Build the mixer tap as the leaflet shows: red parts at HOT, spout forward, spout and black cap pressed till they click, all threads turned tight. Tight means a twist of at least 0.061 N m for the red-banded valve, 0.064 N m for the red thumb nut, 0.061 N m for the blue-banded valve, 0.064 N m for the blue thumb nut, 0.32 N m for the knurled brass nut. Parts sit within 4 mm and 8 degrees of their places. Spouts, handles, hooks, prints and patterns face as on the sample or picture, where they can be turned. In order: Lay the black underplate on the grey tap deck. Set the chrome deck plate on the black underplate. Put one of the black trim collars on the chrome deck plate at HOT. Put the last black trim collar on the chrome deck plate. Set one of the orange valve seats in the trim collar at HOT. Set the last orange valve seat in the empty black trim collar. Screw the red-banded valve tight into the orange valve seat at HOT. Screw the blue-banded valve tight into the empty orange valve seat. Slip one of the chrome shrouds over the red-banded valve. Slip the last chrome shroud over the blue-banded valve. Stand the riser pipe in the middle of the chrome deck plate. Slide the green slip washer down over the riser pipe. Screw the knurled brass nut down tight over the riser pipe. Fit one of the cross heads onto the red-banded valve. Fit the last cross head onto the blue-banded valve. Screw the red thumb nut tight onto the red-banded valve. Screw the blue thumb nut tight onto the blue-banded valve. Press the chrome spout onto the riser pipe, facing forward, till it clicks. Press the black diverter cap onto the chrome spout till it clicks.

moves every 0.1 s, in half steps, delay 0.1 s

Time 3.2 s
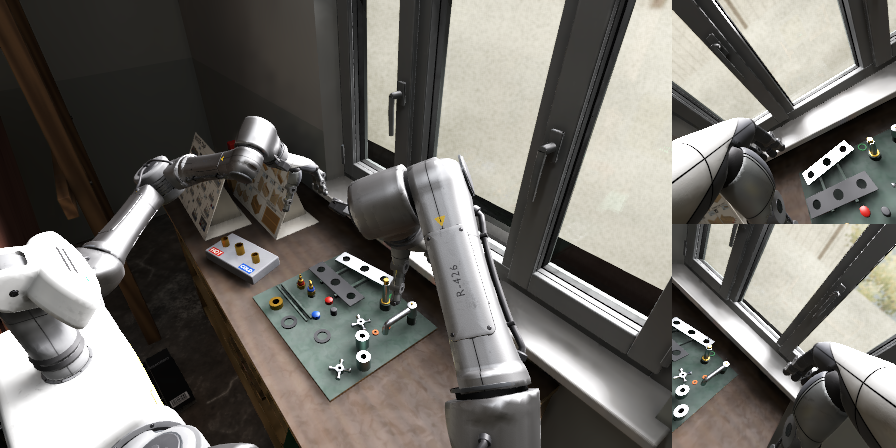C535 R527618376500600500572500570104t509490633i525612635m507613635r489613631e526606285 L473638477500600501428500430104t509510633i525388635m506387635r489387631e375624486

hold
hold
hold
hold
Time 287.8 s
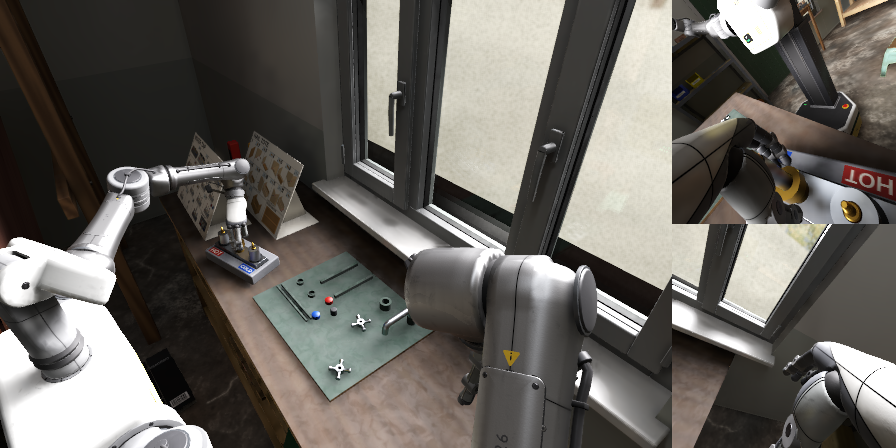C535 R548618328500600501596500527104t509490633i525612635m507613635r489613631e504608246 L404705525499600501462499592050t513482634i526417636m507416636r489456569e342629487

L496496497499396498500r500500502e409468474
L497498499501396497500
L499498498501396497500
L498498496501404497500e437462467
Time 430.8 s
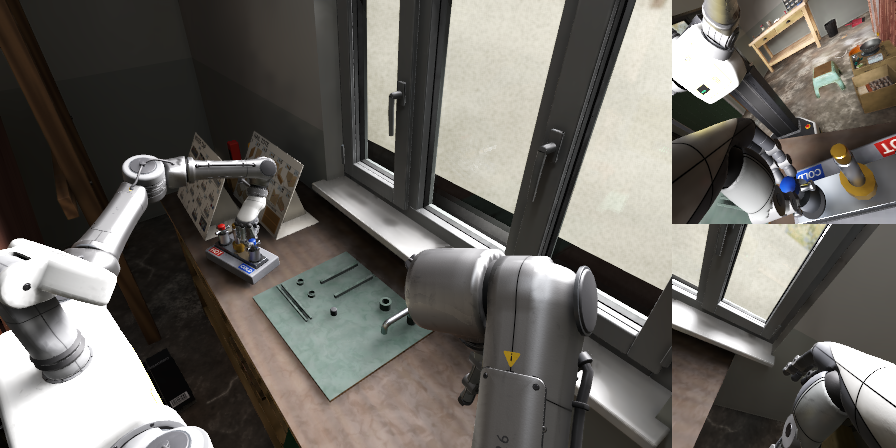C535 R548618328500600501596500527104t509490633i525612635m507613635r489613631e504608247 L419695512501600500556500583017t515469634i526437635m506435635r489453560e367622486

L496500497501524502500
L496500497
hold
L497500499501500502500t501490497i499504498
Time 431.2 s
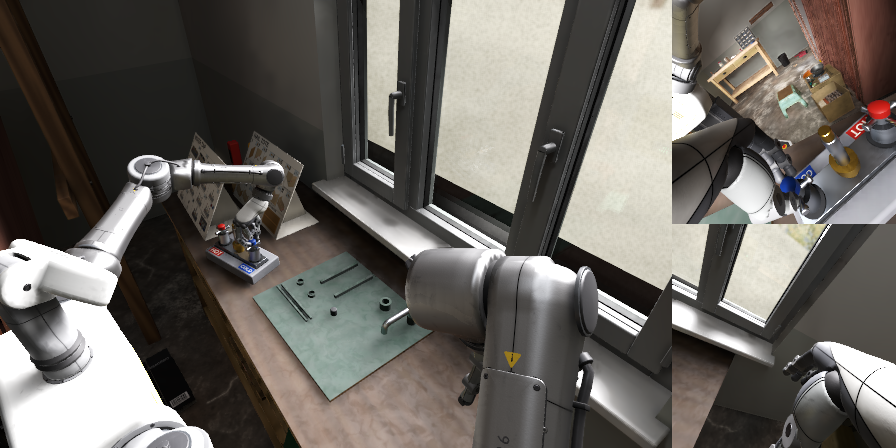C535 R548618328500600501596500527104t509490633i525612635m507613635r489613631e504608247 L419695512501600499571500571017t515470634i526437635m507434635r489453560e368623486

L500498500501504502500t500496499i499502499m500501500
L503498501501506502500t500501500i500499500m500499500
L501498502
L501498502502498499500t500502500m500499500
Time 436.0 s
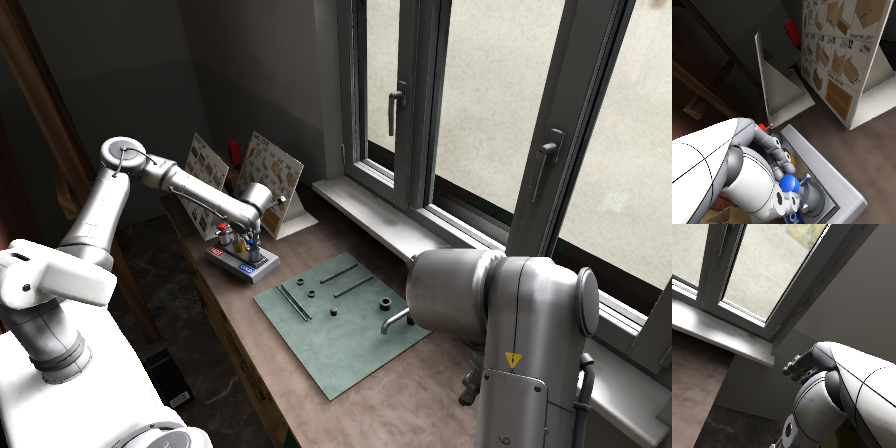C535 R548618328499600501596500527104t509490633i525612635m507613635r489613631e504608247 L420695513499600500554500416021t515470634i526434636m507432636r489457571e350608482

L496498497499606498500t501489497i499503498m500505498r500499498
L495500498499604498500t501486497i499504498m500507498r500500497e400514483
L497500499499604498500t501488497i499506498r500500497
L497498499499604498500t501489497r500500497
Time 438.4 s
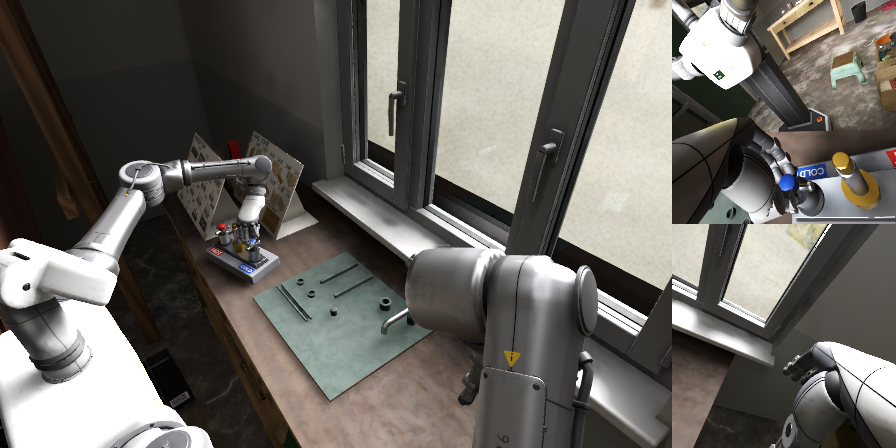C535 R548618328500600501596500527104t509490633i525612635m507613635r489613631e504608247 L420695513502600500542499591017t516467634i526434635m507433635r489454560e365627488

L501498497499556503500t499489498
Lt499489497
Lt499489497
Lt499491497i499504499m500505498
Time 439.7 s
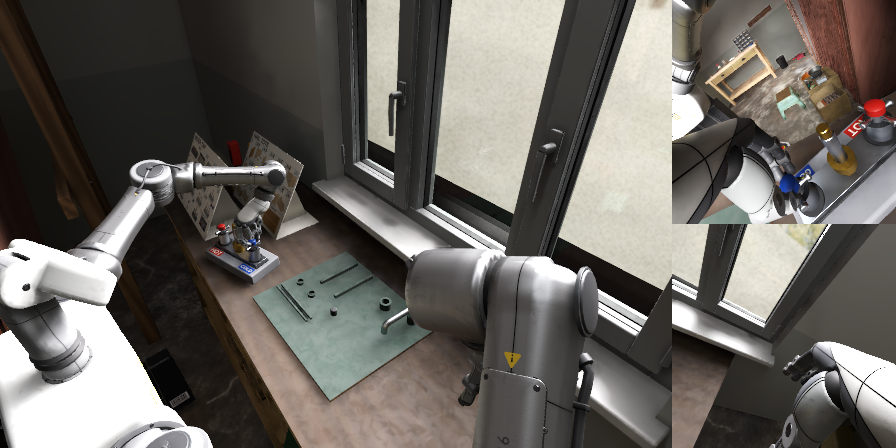C535 R548618328500600501596500527104t509490633i525612635m507613635r489613631e504608247 L420695513500600500568500574021t515469634i526432635m507430636r489454560e367626487

L497500499500416500500i500493500m500494500r500502505
L497498499500400500500r500503507
L497498499499396498500r500502507e440494501
L497498499499396498500i499499500r500501506
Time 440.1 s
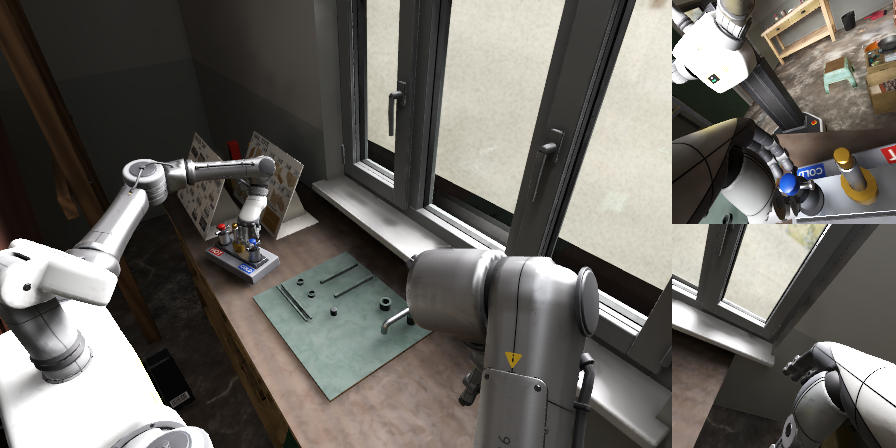C535 R548618328500600501596500527104t509490633i525612635m507613635r489613631e504608247 L420695513499600501510499600032t515474634i526425635m507425636r489456566e358625487

L497496499499396498500r500500504e417478490
L496496497501396497500
L496496497501396497500
L496498497500396496500e411468473
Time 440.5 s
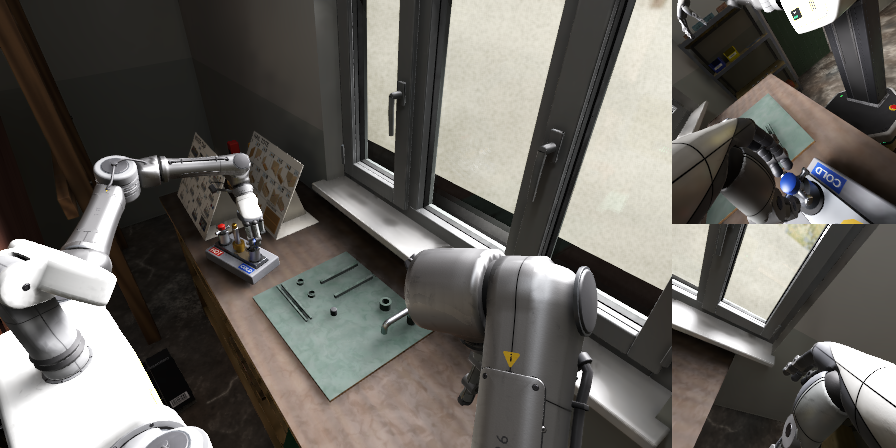C535 R548618328500600501596500527104t509490633i525612635m507613635r489613631e504608247 L420695513498600501437498577033t515474634i525425635m507424636r489457571e339620484

L497498499501396497500
L497498499501406497500
L499498498501420497500e456470475
L499498498501430497500
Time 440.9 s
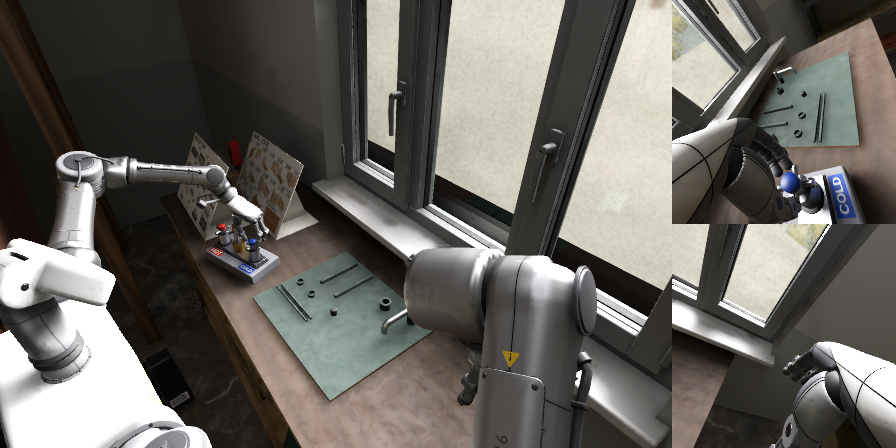C535 R547618328500600501596500527104t509490633i525612635m507613635r489613631e504608247 L419695513498600500401499515033t515474634i525424635m507424636r489457571e325612478

L499498498502436499500e482472482
L499498494502440499500e480492487
L501498493503442496500e478516496
L500500496501438497500
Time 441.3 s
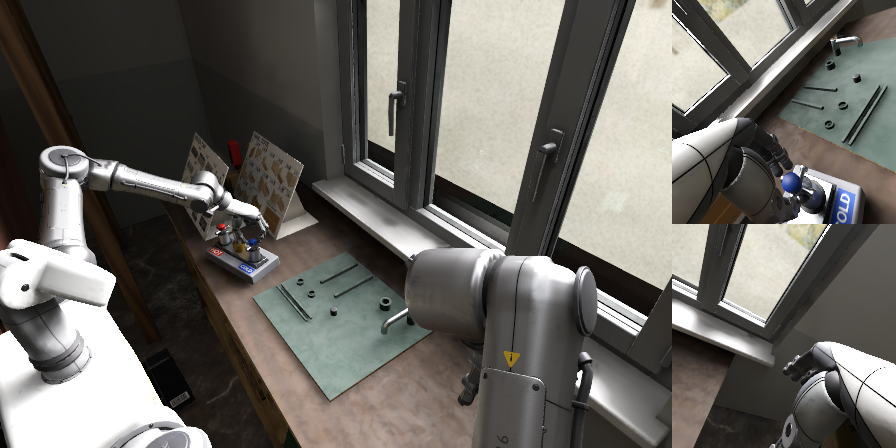C535 R548618328500600501596500527104t509490633i525612635m507613635r489613631e504608247 L420695513499600499405498468033t515474634i525424635m507424636r489457571e320611475

L499498498502428499500
L499500498502416499500
L501498497502408499500
L502498499502402499500
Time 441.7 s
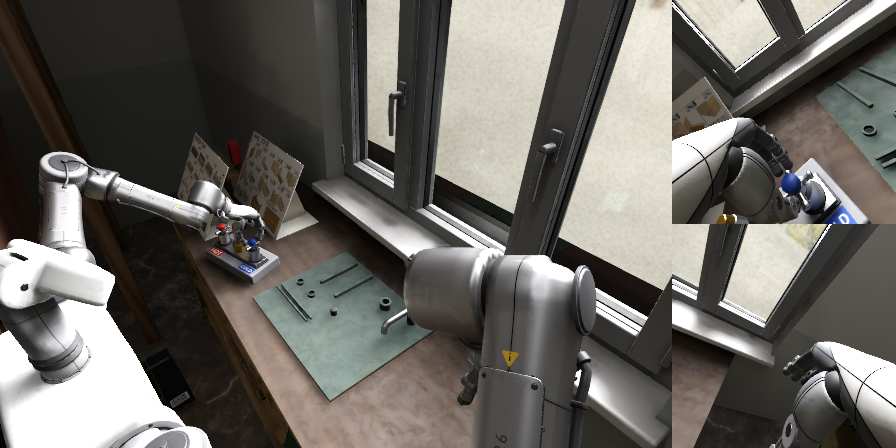C535 R547618328500600501596500527104t509490633i525612635m507613635r489613631e504608247 L420695513500600499438499421033t515474634i525424635m507424636r489457571e322614477

L502498499502398499500
L499500498501396502500
L498500496499396503500e606490523
L499498498499396503500
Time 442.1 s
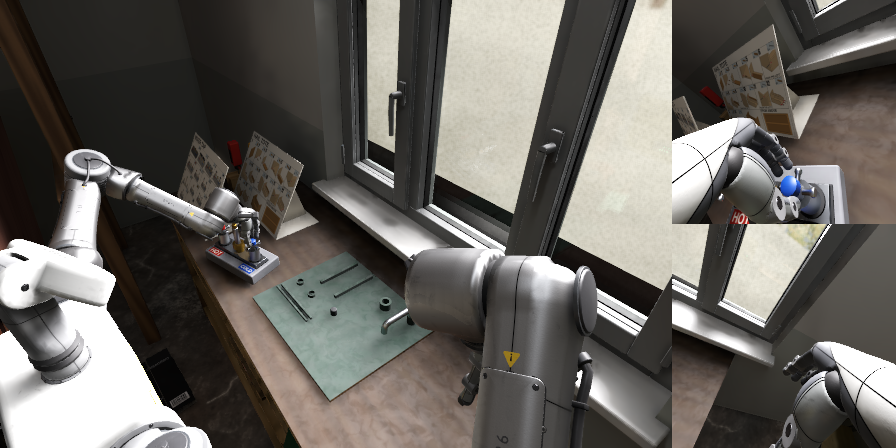C535 R548618328500600500596500527104t509490633i525612635m507613635r489613631e504608247 L420695513502600500521499402033t515474634i525424635m507424636r489457571e340613483

L499498498499396503500
L498498496499398503500e599498506
L497498495500428504500
L500498496499468503500
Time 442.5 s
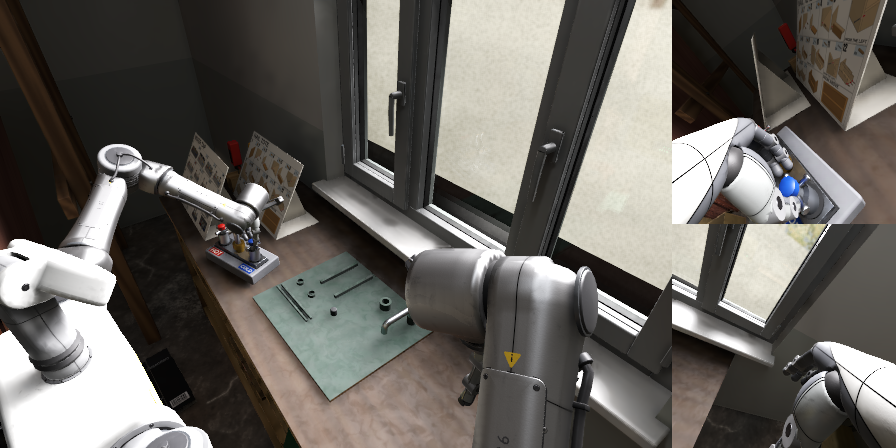C535 R548618328500600501596500527104t509490633i525612635m507613635r489613631e504608247 L420695513501600501578500437033t515474634i525424635m507424636r489457571e357613484

L498498496
hold
hold
hold
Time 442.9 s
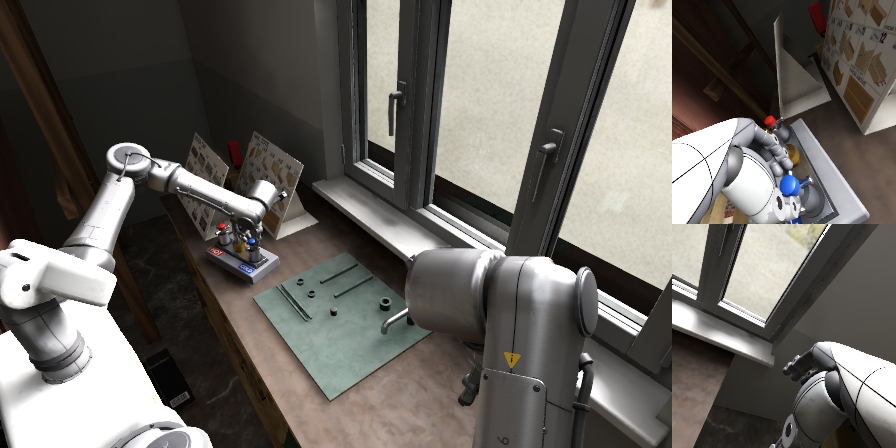C535 R548618328500600501596500527104t509490633i525612635m507613635r489613631e504608247 L420695513501600500580500440033t515474634i525424635m507424636r489457571e358613484

L498500501498502501500t500498500i500502500m500503500
L497502499500504500500t501495500i500504500m500505500
L497500499500504500500i500504500m500505500
L497500499500508500500t501496500i500504500m500506500
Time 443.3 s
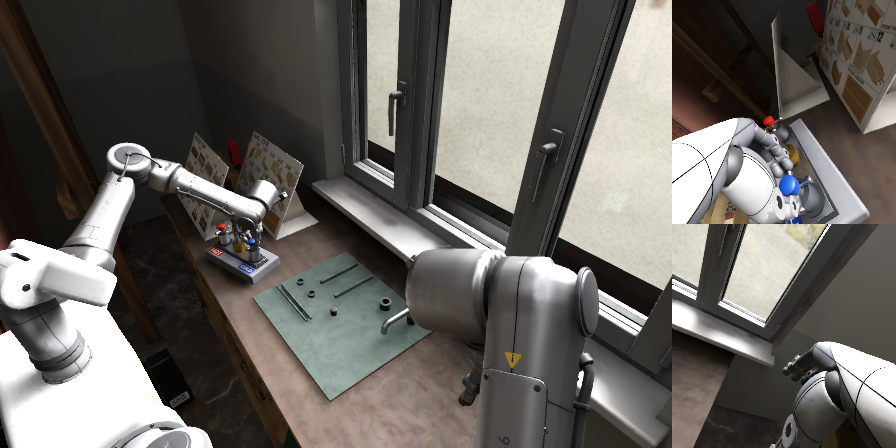C535 R548618328500600501596500527104t509490633i525612635m507613635r489613631e504608247 L420695513500600500579500439027t515471634i525427635m507428636r489457571e358613484

L497498499500514500500t501496500i500504500m500506500
L497498499500526500500t500501500i500504500m500506500
L497500499500556500500i500504500m500501499
L497500499500588500500i500504500m500500499
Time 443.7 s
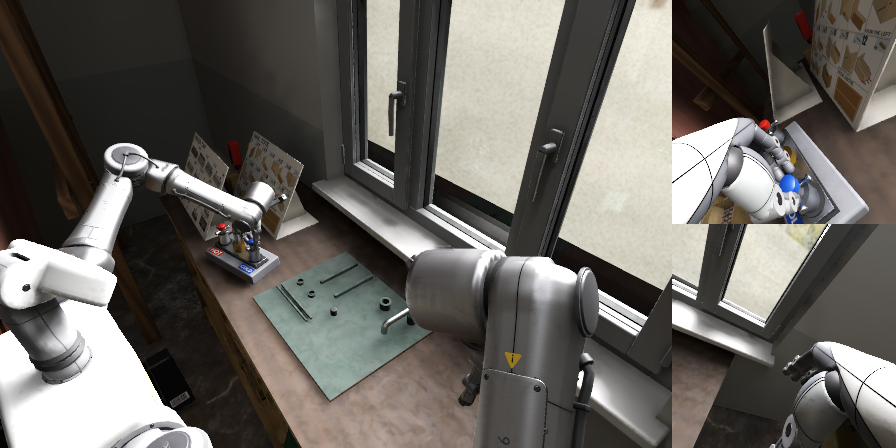C535 R548618328500600501596500527104t509490633i525612635m507613635r489613631e504608247 L420695513500600500567500426021t515470634i525432635m507433636r489457571e353613484

L497500499499602498500i500504500e412502490
L497500499499604498500i500505500
L499498498501604497500t500495499i500501499m500502499
L496500497501604497500t501491498i499503498m500504498r500500498
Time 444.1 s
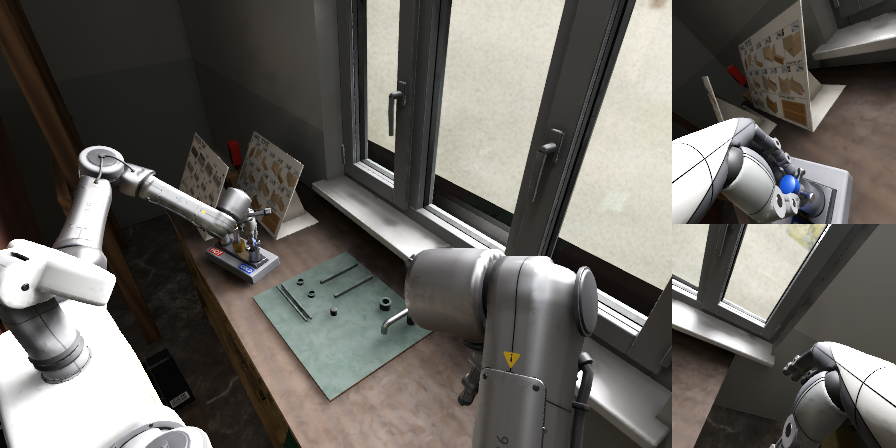C535 R548618328500600501596500527104t509490633i525612635m507613635r489613631e504608247 L420695513499600500498500400021t515471634i526435636m507433635r489457571e333614481

L495500498498604496500t501487497i499504498m500505498r500500497e421502472
L496498500498602496500t501489497i499505498r500500497
L496496500499592498500t500490498r500500497
L496498500499580498500t500491498i499506498m500505498r500500497
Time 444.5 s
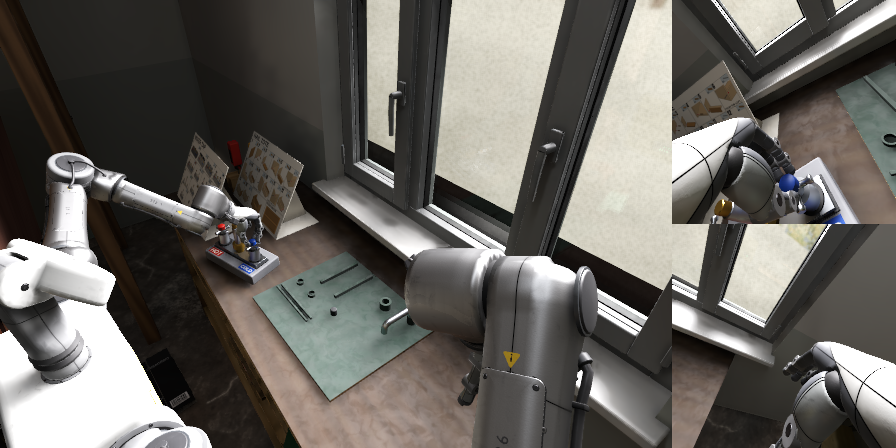C535 R548618328500600501596500527104t509490633i525612635m507613635r489613631e504608247 L420696513499600500429499430018t516468634i526434635m507433635r489457568e319614476

L496498502499572498500t500491498r500500497
L496498502499566498500t500491498r500499497
L496498502499562498500t500491498r500499497
L496498502497560499500t500491498r500499497e522510513
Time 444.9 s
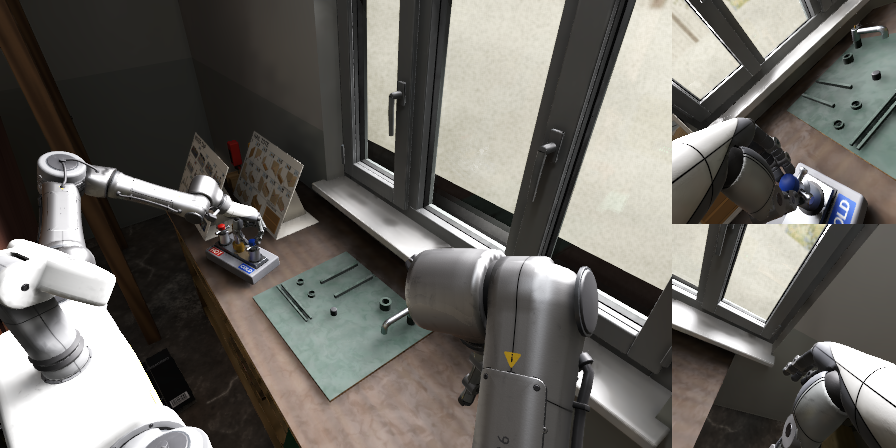C535 R548618328500600501596500527104t509490633i525612635m507613635r489613631e504608247 L420696513500600501402500482018t516467634i526434635m507433635r489456563e321612476

L498498501498568501500t500492498i499507498e522540522
L498498501498580501500t500492498m499506498r500499498
L498498501497590499500t500492498
L500498500497598499500t500492498r500498499
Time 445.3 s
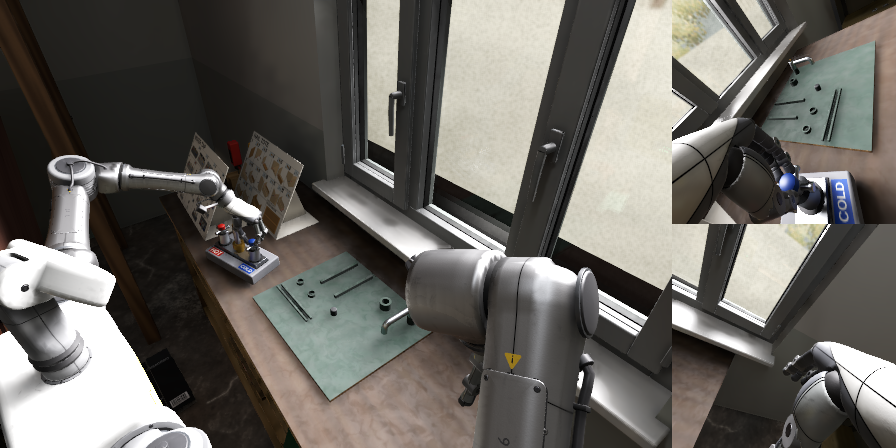C535 R548618328500600501596500527104t509490633i525612635m507613635r489613631e504608247 L420696513499600501405499530017t516467634i526433635m507433635r489455561e327619481

L500498500498602501500t500492498
L498498501498604501500t500492498e602534530
L497498499498606501500t499492498
L499498498499604503500t499492498
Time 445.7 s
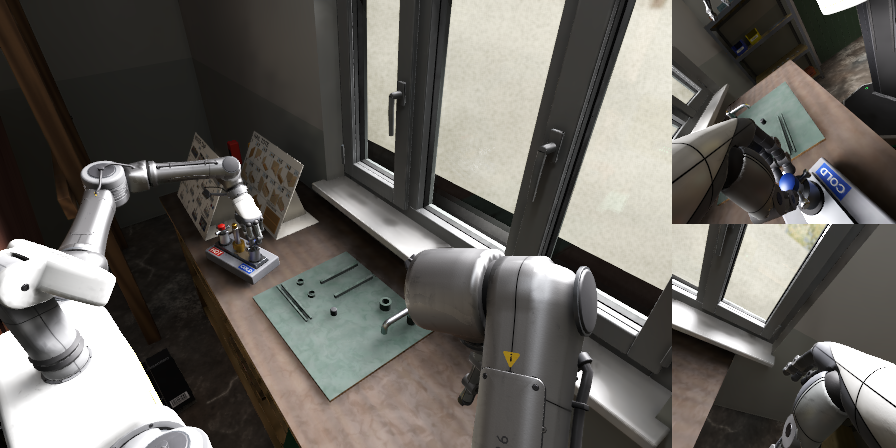C535 R548618328500600501596500527104t509490633i525612635m507613635r489613631e504608247 L420696513501600501453500588017t516467634i526433635m506433635r489453560e346627487

L500498500499604503500t499492498e605512508
L500498500499604503500t499492498
L499498498499604503500t499492498e578508499
L497498499502604504500t499492498e563492496
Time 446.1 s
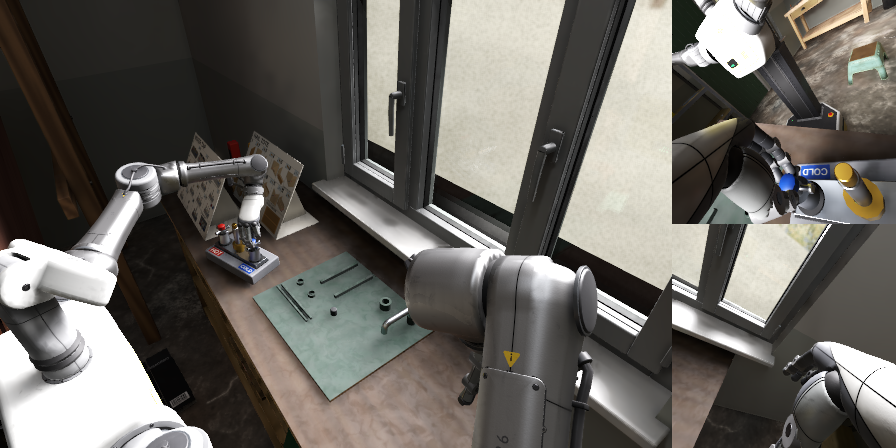C535 R548618328500600501596500527104t509490633i525612635m507613635r489613631e504608247 L420696513502600500539500592017t516467634i526434635m506433635r489453560e363629488

L500498500502584504500t499492498e546484493
L499496498499542503500t499492497
L497498499499512503500t499492497
Lt499493498i499505499m501505498
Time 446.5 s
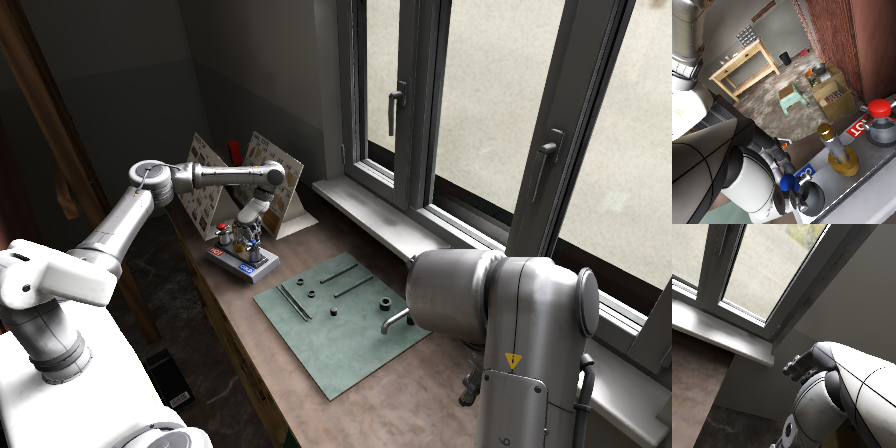C535 R548618328500600501596500527104t509490633i525612635m507613635r489613631e504608247 L420696513500600500570500571017t516468634i526434635m506434635r489453560e368627487

Lt499494499m501504499
L498496501502500499500t499497499i499502499m500502499
L498496501502504499500t500499500i500500499m499500500
L498496501500506500500t500500499
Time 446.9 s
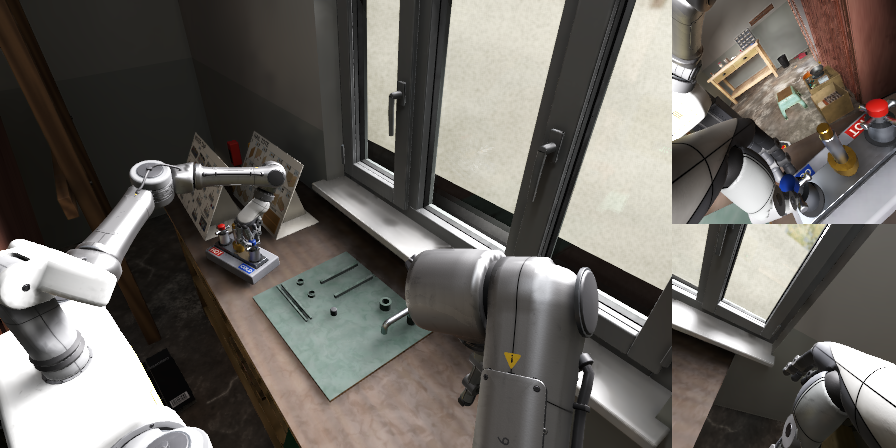C535 R548618328500600501596500527104t509490633i525612635m507613635r489613631e504608247 L420696513500600500571500570019t516468634i526434635m507433635r489453560e368626487

Lt500501500i500499500m500500499
L498498501500492500500t500501500m500500499
L498498501500472500500t500502500i500499500m500499499
L497498499500446500500t499504500i500496500m500496500
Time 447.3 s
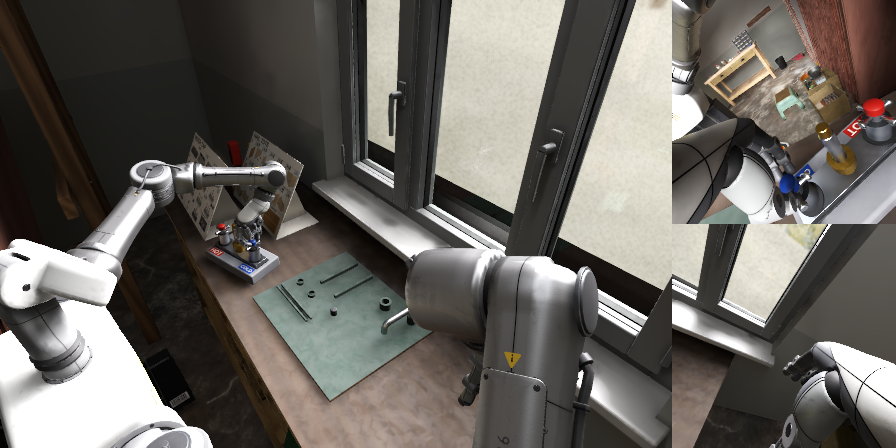C535 R548618328500600501596500527104t509490633i525612635m507613635r489613631e504608247 L420695513500600500569500572022t515469634i526432635m506431635r489453560e368627487

L497498499500420500500t499505500i500491500m500493500r500502505e480498501
L497498499499404498500i499492500r500503507
L497498499501396497500i499496500m501497500r500503507e440490501
L496498497499396498500r500501506
